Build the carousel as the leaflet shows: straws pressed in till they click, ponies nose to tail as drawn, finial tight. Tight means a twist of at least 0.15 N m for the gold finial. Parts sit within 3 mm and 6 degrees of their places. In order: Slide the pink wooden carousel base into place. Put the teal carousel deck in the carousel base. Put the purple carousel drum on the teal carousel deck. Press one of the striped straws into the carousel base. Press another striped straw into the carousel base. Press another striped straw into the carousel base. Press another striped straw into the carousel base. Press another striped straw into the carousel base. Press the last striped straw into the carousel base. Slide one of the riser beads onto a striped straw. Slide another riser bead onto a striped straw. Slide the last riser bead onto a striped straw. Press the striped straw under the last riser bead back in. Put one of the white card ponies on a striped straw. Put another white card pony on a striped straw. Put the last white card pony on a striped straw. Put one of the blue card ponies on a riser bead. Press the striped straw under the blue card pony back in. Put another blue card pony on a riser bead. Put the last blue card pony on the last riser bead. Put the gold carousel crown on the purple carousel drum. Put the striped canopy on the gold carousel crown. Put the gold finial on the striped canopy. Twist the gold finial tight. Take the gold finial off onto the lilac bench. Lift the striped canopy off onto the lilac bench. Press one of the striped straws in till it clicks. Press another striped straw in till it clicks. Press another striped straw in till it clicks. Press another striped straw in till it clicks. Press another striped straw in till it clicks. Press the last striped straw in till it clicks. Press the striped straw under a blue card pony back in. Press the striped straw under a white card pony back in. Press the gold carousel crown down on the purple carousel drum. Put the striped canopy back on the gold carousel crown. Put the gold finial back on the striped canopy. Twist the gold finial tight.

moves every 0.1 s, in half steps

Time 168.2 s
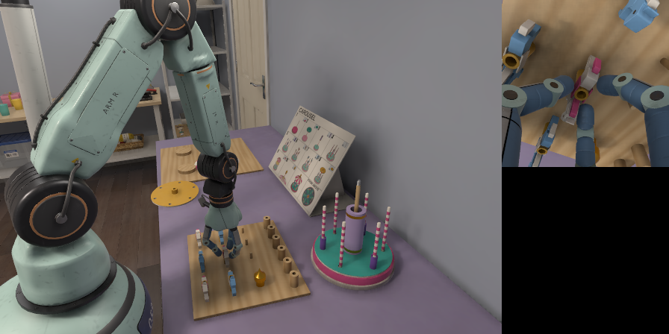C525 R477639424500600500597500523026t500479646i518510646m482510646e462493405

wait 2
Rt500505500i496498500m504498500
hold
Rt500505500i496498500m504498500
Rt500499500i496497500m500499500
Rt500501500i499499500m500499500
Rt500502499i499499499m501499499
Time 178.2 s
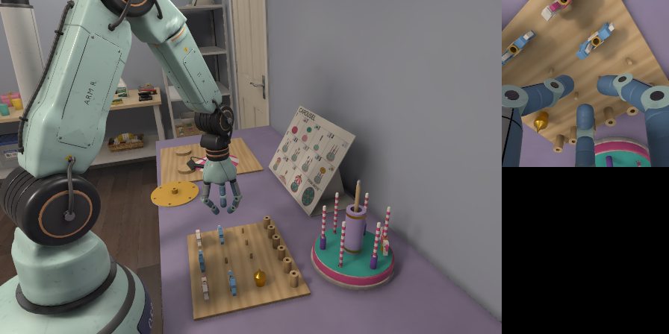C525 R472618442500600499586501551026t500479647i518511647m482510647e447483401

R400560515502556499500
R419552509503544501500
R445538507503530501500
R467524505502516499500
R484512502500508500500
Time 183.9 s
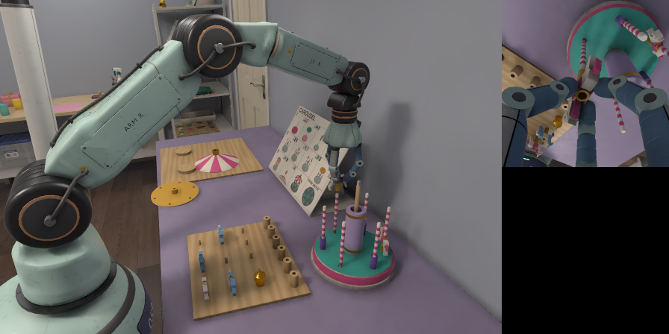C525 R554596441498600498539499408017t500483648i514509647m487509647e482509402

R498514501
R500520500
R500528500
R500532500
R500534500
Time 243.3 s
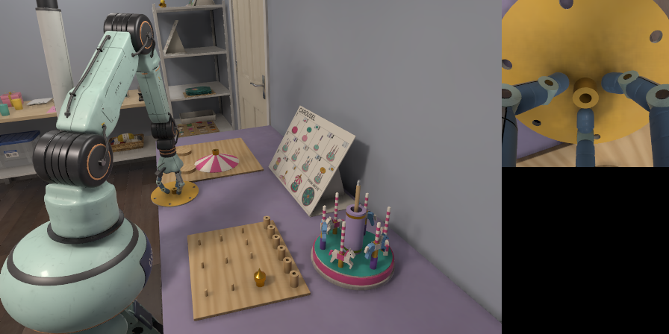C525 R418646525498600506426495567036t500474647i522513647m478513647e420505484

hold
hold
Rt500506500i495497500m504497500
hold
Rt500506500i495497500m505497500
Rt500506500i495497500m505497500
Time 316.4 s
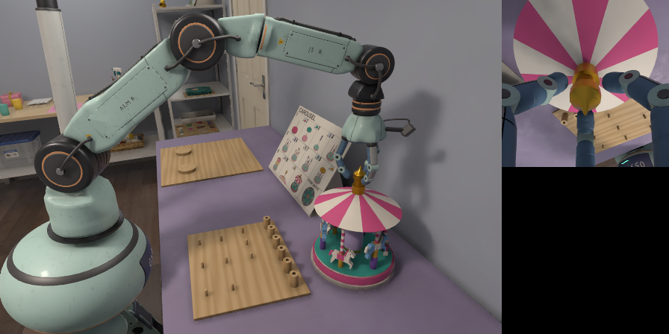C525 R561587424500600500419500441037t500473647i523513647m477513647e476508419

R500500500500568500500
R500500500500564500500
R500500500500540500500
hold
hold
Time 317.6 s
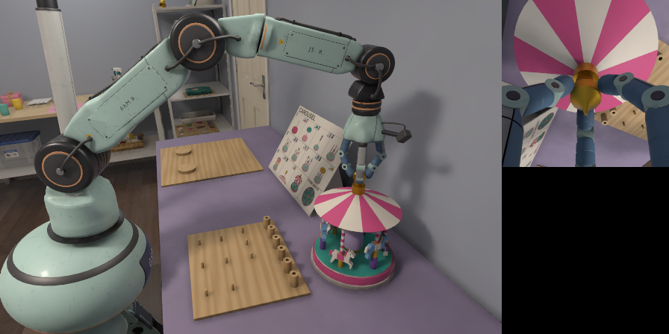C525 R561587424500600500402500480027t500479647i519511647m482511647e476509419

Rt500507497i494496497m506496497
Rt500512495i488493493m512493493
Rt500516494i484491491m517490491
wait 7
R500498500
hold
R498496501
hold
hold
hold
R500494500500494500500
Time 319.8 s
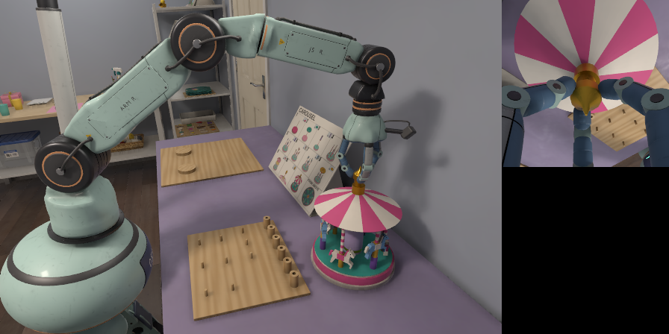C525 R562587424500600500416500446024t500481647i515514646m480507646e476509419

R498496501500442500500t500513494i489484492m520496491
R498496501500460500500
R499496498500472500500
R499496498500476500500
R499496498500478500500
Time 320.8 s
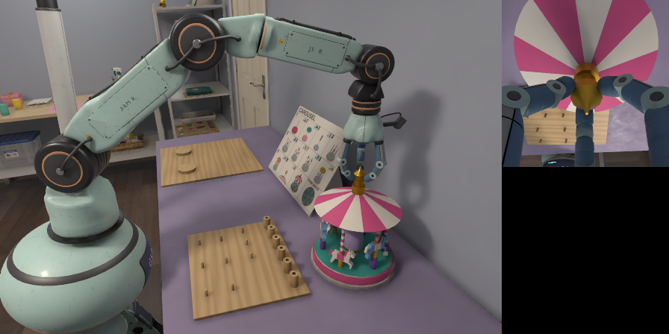C525 R561586424500600500477500403024t500481647i517511646m483509646e476509419

R502496499500432500500i487485491m518495491
R502496499500430500500
R502496499500432500500
R502496499500432500500
R502496499500432500500
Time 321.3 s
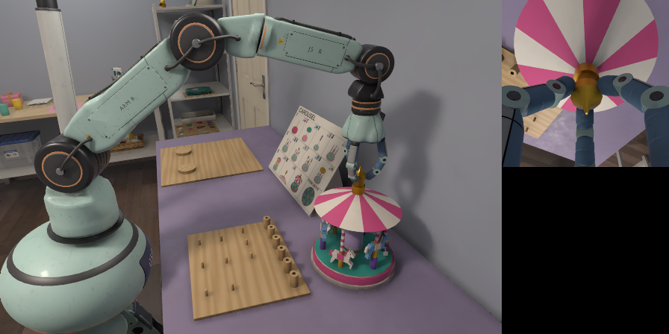C525 R561586424500600500533500406024t500481647i518511646m483509646e476508419

R502496499500432500500
R502496499500432500500
R503496501500430500500
R503496501500432500500
R503496501500432500500
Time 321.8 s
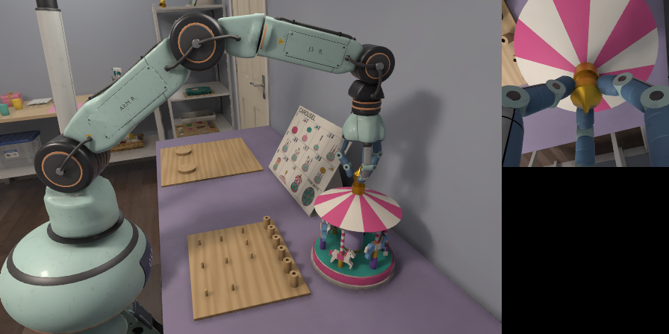C525 R561586424500600500586500450024t500481647i518510646m483509646e476509419

R503496501500432500500
R501496502500430500500
R501496502500430500500
R501496502500432500500
R502496504500432500500
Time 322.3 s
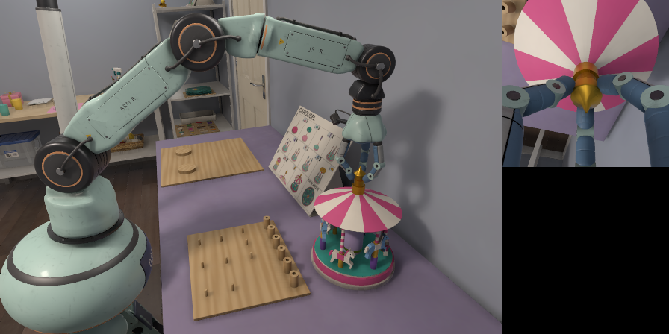C525 R561586423500600500600500505024t500481647i519510647m484510646e476509419

R502494504500432500500
R499494503500430500500m517496492
R499496503500430500500
R499496503500432500500
R499494503500432500500
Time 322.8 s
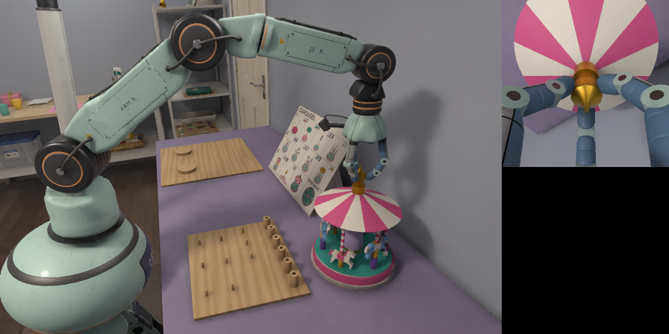C525 R562586423500600500574500568024t500481647i519510647m484510646e476509419

R499494503500432500500
R499496503500430500500i485487491m515494492
R497496503500430500500
R497494503500430500500
R496494502500432500500i484488490
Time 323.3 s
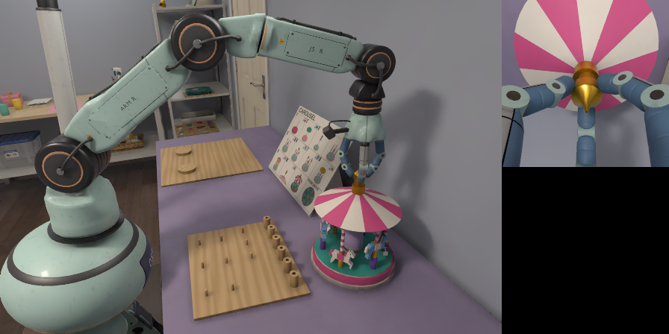C525 R562586424500600499524500597024t500481647i519509647m485510646e476509419

R496496502500432500500
R496494502500432500500
R496494502501432502500
R498494501501432502500
R497494499500432500500
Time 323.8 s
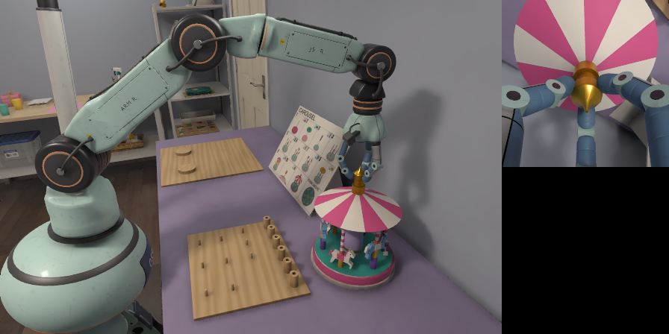C525 R562586424500600500457500590024t500481647i519510647m485510646e476509419

R496494500500430500500
R497494499500432500500
R497494499500432500500i483488490m514493492
R497494499500432500500
R497494499500432500500
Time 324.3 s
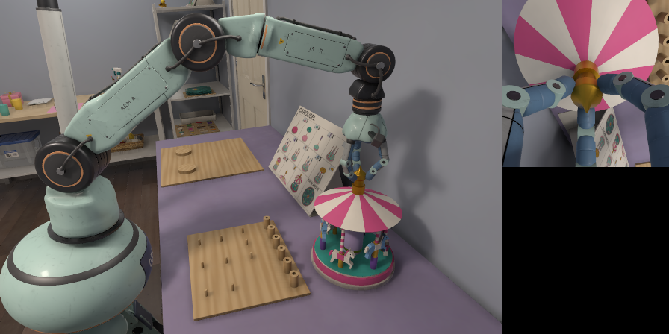C525 R562586424500600500411500546024t500481647i519510647m484510646e476509419

R497494499500432500500
R499494498500446500500
hold
R498494496500494500500
hold
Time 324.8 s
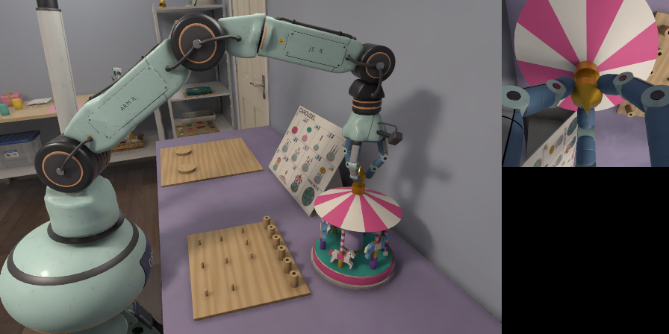C525 R561586424500600500401500511024t500481647i519510647m484510646e476509419

hold
R499500498
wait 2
R499498498
R500500500500500500500
hold
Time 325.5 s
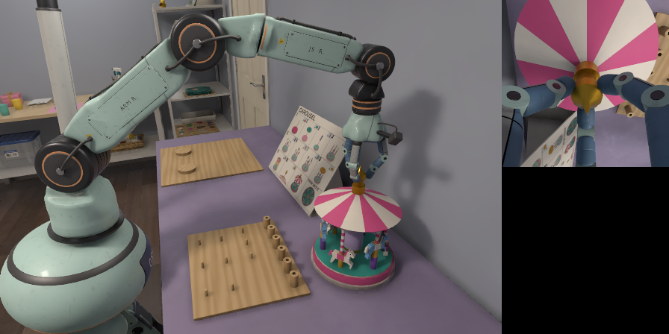C525 R561586424500600500401500510024t500481647i519510646m484510646e476509419

hold
Rt501513494i483488491m513493493
Rt501509496i488492494m509495495
Rt500503499i496497499m503498499
Rt500499500i501501500m499501500
Rt500497500i503501500m497502500
Rt500494500i504502500m496503500
Rt500493500i505503500m494503500
Rt500495500i502502500m496502501
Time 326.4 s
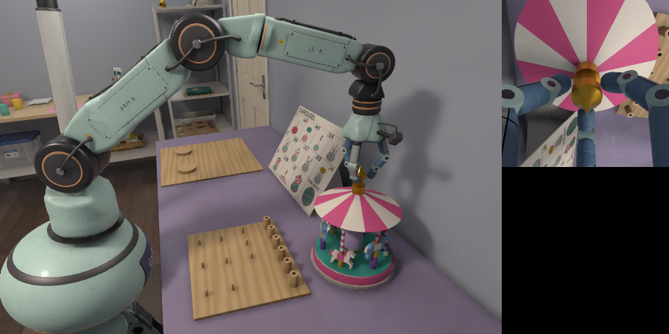C525 R562586424500600500401500510034t500475647i523513647m480513646e476509419

Rt500498499m497501500
R500500500500504500500i499500500m499500500
R499498498500520500500t500501500
R499496498500540500500
R499496498500572500500
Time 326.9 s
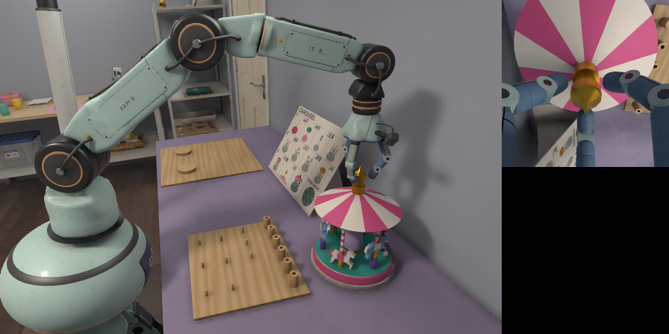C525 R561586424500600500403500525038t500473647i523513647m477513647e476509419

R500500500500598500500
R500502500500608500500
R501502502500612500500
R500500500500612500500
R500500500500612500500
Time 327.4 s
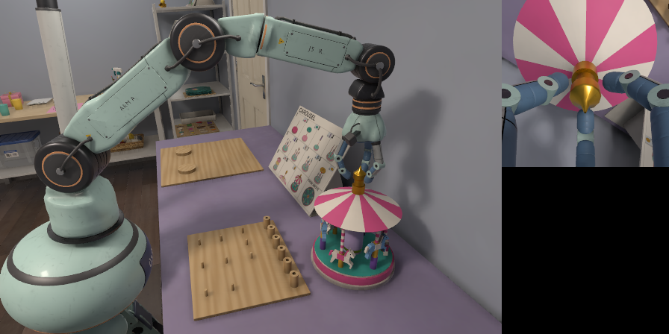C525 R561586424500600500467500594037t500474647i523513647m477513647e476509419

R500500500500612500500
R500500500500612500500
R500500500500610500500
R500500500500610500500
R500500500500612500500
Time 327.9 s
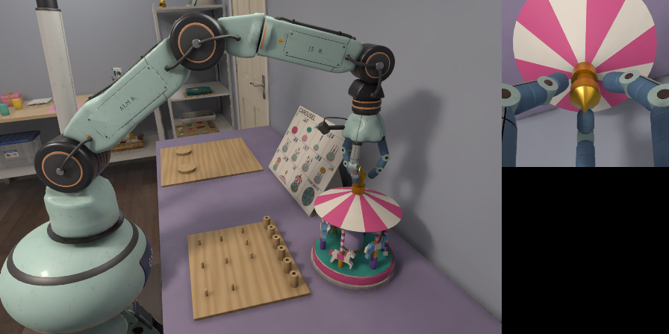C525 R561586424500600500565500576037t500474647i523513647m477513647e476508419

R500500500500612500500
R500500500500612500500
R500500500500610500500
R500500500500610500500
R500500500500612500500
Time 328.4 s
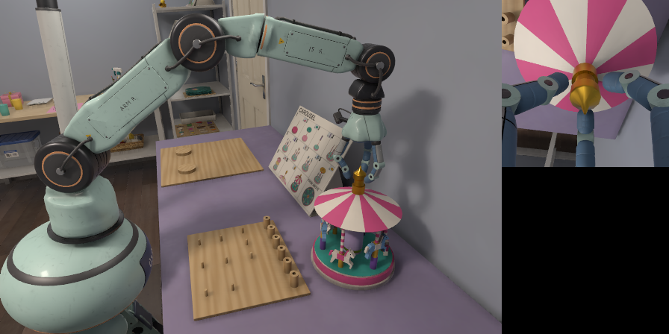C525 R561586424500600500599500483037t500474647i523513647m477513647e476509419

R500500500499612498500
R500500500499612498500
R500500500500612500500
R500500500500610500500
R500500500500610500500
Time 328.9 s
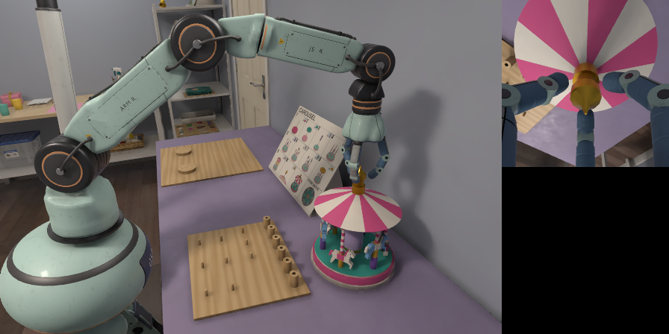C525 R561586424500600500535500406037t500474647i523513647m477513647e476509419

R500500500499610498500
R500500500499612498500
R500500500500612500500
R500500500502612499500
R500500500499612498500
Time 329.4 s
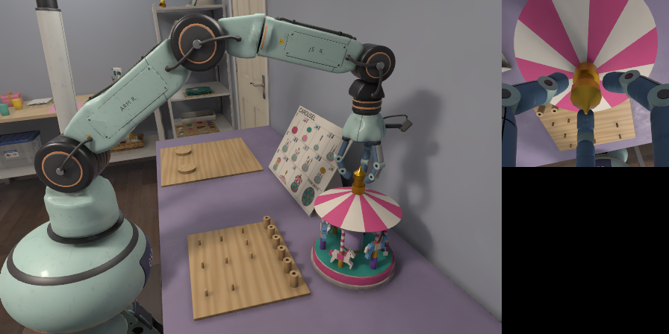C525 R561586424500600500437500422037t500474647i523513647m477513647e476509419

R500500500500610500500
R500500500500600500500
R500500500500560500500
R500500500500520500500
hold
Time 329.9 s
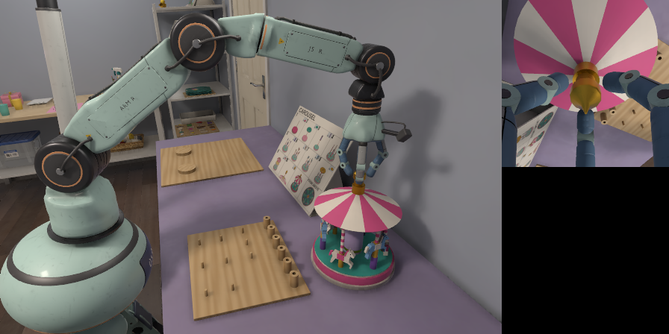C525 R561586424500600500402500479037t500474647i523513647m477513647e476509419

R500500500
Rt500506500i495497500m504497500
hold
Rt500506500i495497500
Rt500506500i495497500m504498500
Rt500501499i499499499m504498500
Rt500500499m502499500
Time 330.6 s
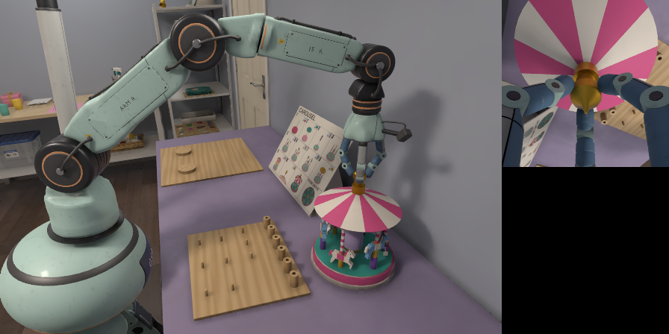C525 R561586424500600500402500479027t500479648i519511648m481511647e476509419

Rt500505498i494497497m504498498
Rt500509497i490494496m508496496
Ri491495497m506497497
Rt500507497m506496497
hold
R498500501500494500500
R498500501500482500500
R500500500500450500500
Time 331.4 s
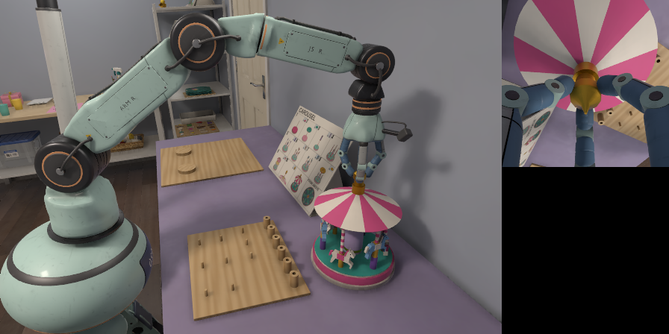C525 R561586424500600500403500476025t500480647i518511647m482510646e476508419

R500500500500420500500t500508497i492494496m508497497
R500500500500404500500t500507498i493494497m507497497
R500498500500398500500t500508497i492494496m508497496
R500498500500394500500i491493496m509496496
R500500500500394500500t500509496i490492495m510495495
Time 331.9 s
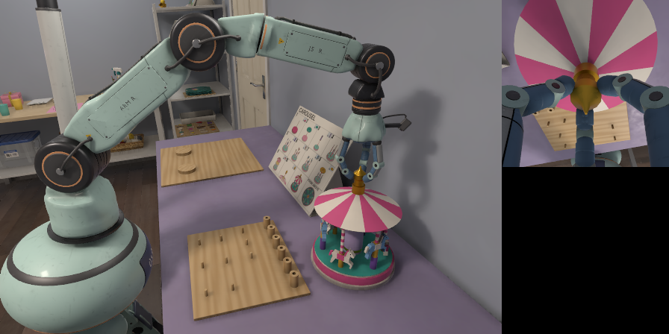C525 R561586424500600500459500409025t500480647i518511647m482510646e476508419

R500500500500394500500
R500498500500394500500i491492495
R500498500500394500500
R500500500500394500500
R500498500500394500500
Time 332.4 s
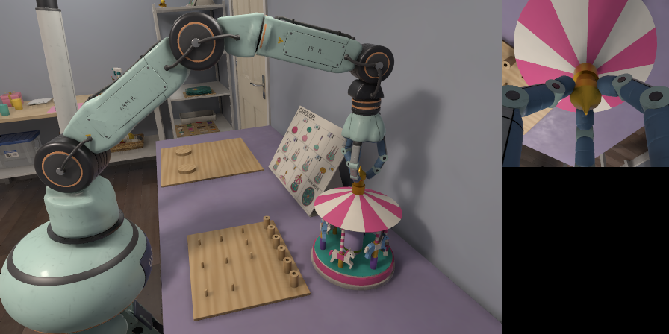C525 R561586424501600500553500415024t500480647i517511647m482510646e475508419

R500498500498392501500
R500500500498392501500
R500500500501392502500
R500498500501394502500
R501498502500394500500
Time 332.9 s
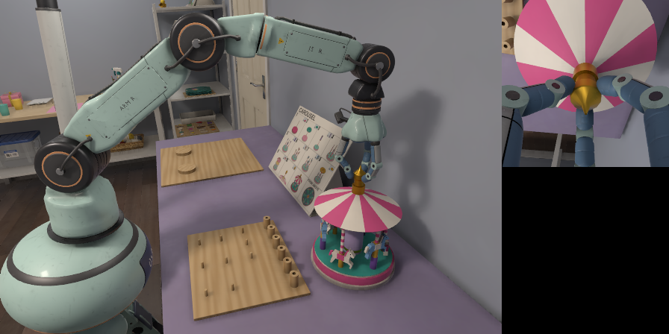C525 R561586424500600500600500499024t500480647i517510647m482510646e476508419

R501498502500392500500
R500498500500392500500m511496496
R500500500500392500500
R501498502500394500500
R501498502500394500500
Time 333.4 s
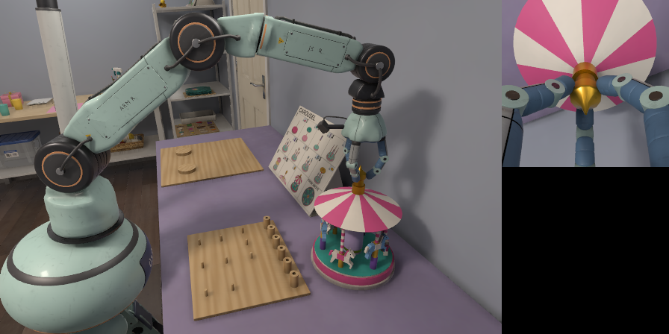C525 R561586424500600500555500583024t500480647i518510647m482510646e476508419

R501500502500394500500
R499500503500394500500
R498498501498392501500
R500498500498394501500
R500500500500392500500
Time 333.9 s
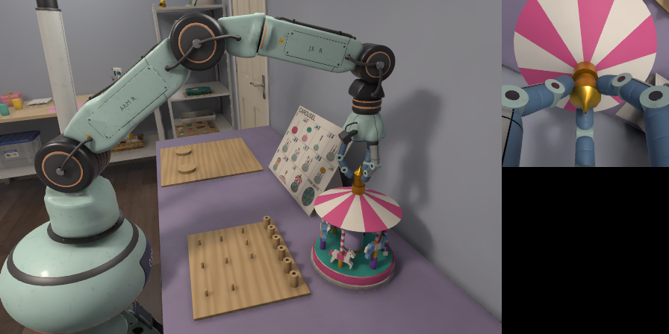C525 R561586424500600499461500592024t500480647i518510647m482510646e476509419

R498498501500392500500
R498498501500394500500
R500500500500394500500
R500498500500404500500
R500498500500440500500
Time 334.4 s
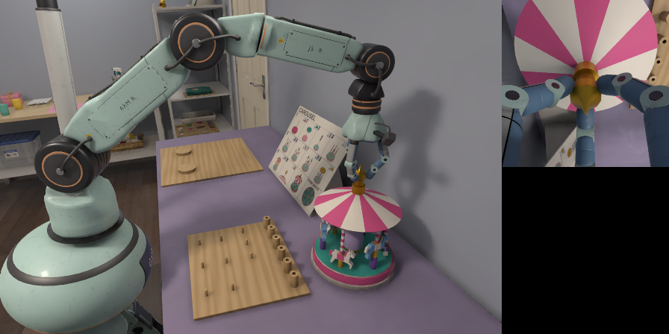C525 R561586424500600500402500520024t500480647i518510647m483510647e476508419

hold
Rt500508497i493493496m508496496
Rt500507498i494494497m507497497
hold
Rm506497497
Rt500503499i497497499m503499499
Rt500500499i500500499m500499500
Rt500497500i502501500m498501500
Rt500496500i504502500m496502500
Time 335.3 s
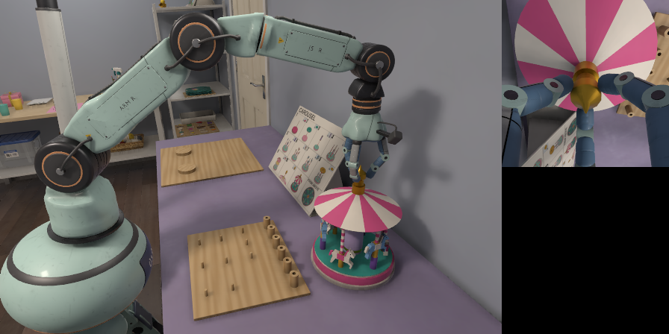C525 R561586424500600500401501511029t500478647i520511647m481511647e476508419

Rt500494500i505503500m495503500
Ri503502500
Rt500498500m498501500
hold
R500502500500510500500
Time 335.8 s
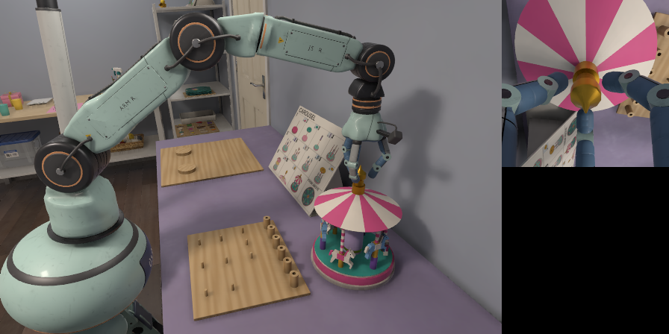C525 R561586424501600500401501512037t500473647i523513647m477513647e476508419

R500502500500526500500
R500500500500556500500
R500500500500586500500
R500500500500606500500
R500500500500610500500
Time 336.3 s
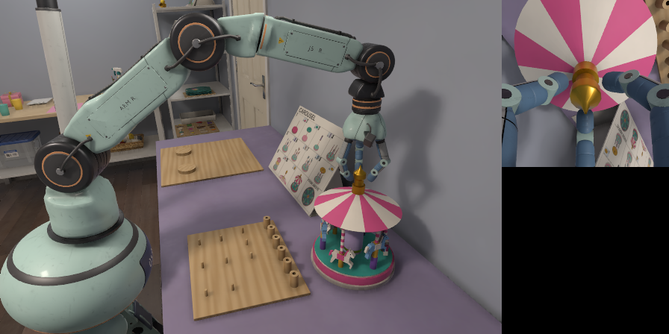C525 R561586424500600500432500573037t500473647i523513647m477513647e476508419

R500500500500612500500
R500500500500612500500
R500500500500610500500
R500500500500610500500
R500500500500612500500
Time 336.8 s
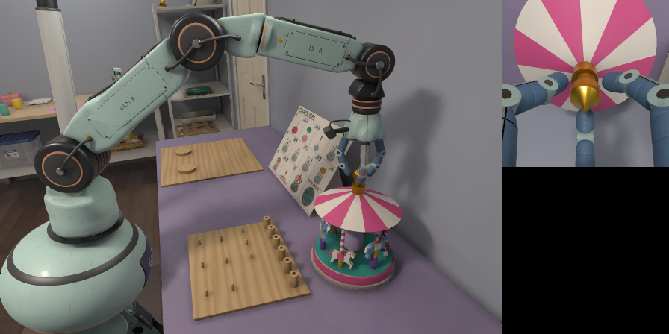C525 R561586424500600500528500596037t500473647i523513647m477513647e476509419

R500500500500612500500
R500500500500612500500
R500500500500612500500
R500500500499612498500
R500500500499612498500
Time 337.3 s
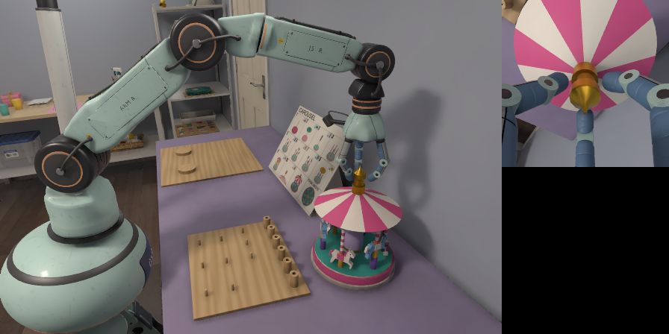C525 R561586424500600499597500524037t500473647i523513647m477513647e476509419

R500500500500612500500
R500500500502612499500
R500500500502610499500
R500500500500612500500
R500500500500610500500
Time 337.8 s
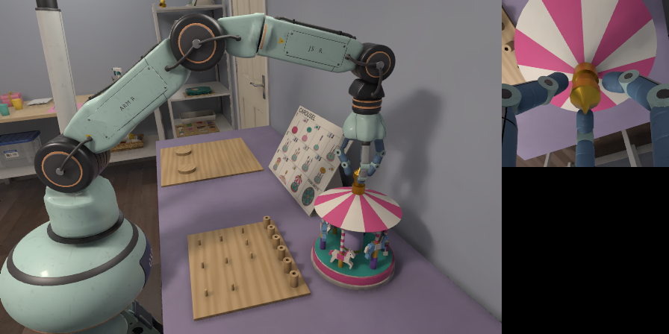C525 R561586424500600500570500429037t500473647i523513647m477513647e476509419

R500500500500610500500
R500500500500612500500
R500500500499612498500
R500500500499610498500
R500500500500612500500
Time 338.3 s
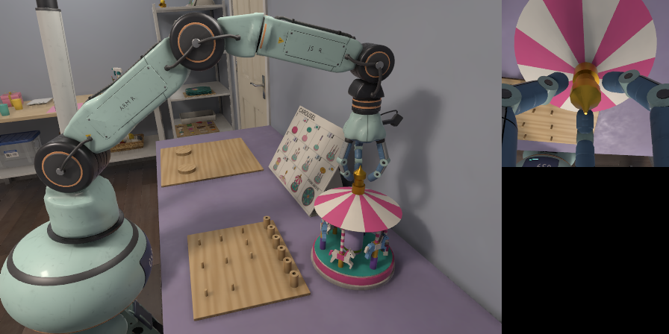C525 R561586424500600500475500403037t500473647i523513647m477513647e476508419

R500500500500612500500
R500500500500612500500
R500500500500612500500
R500500500500610500500
R500500500500580500500
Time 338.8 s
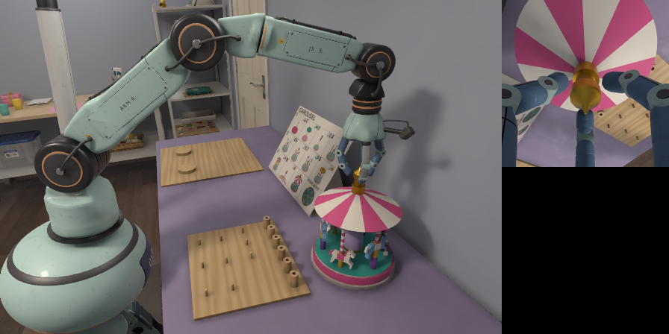C525 R561586424500600500404500471037t500473647i523513647m477513647e476509419

R500500500500536500500
hold
hold
Rt500507500i495497500m505497500
hold
Rt500507500i495497500m505497500
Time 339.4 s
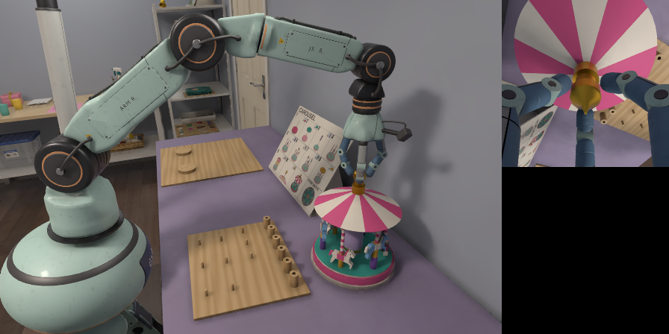C525 R561586424500600500402500479030t500478647i521511647m480511647e476509419

Rt500504499i494497499m505497499
Ri498499499m502499499
Rt500506497i494497497m506497497
Rt500509496i491495495m509495495
Rt500510496i489494495m511494495
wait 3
R500498500500494500500
R500498500500482500500
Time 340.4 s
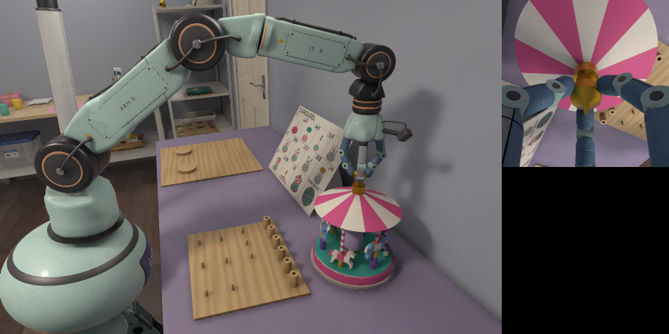C525 R561586424500600500403500477025t500480647i518510646m482510646e476509419

R498500501500450500500
R498500501500420500500
R500498500500404500500
R500498500500398500500
R500498500500394500500
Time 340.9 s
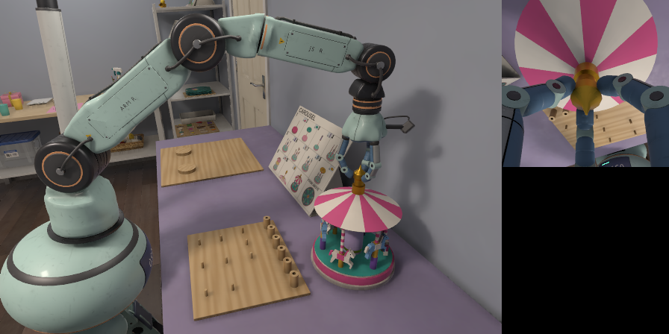C525 R561586424500600500441500419024t500481647i518511646m482510646e476509419

R499498498500394500500
R499500498500394500500
R500498500500394500500i491493495
R500498500500394500500
R500500500500392500500
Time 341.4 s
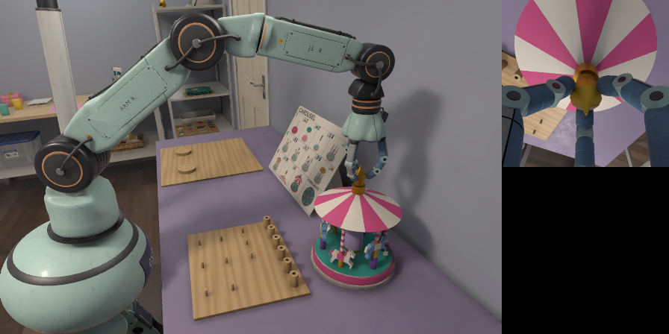C525 R561586424500600500536500407024t500481647i518510646m482510647e476508419

R500498500500394500500
R502498499500392500500
R502498499500392500500
R500498500500392500500
R500498500500394500500
